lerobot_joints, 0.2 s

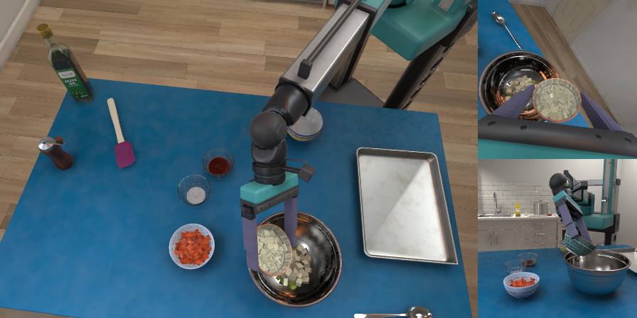R joints -19 95 284 31 -60 95, 912 419 1065, 39 60 -70, 89 -4 46, 111. Torso joints 665. Camera 1079 508 1826, -29 -36 -89, -79 62 0
{"j1.pos": -18.8, "j2.pos": 94.9, "j3.pos": 284.1, "j4.pos": 30.7, "j5.pos": -60.2, "j6.pos": 94.7, "grip.pos": 86, "t1.pos": 664.7}

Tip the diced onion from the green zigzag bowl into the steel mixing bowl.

{"j1.pos": -20.8, "j2.pos": 94.9, "j3.pos": 266.4, "j4.pos": 22.9, "j5.pos": -55.2, "j6.pos": 93.5, "grip.pos": 79, "t1.pos": 664.8}
